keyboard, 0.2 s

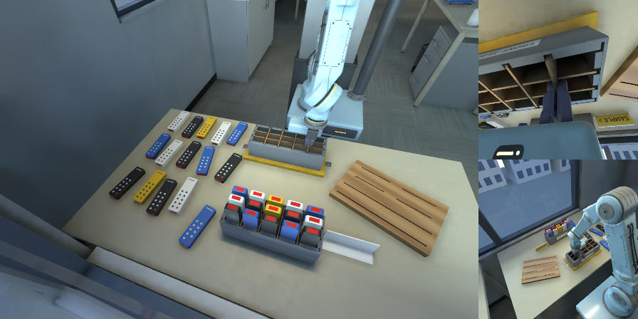R 215 539 534, 0 100 1, 94 0 -34, 2. Base. Camera 624, -4 75 66, 100 5 0

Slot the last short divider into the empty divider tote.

> f7 x2
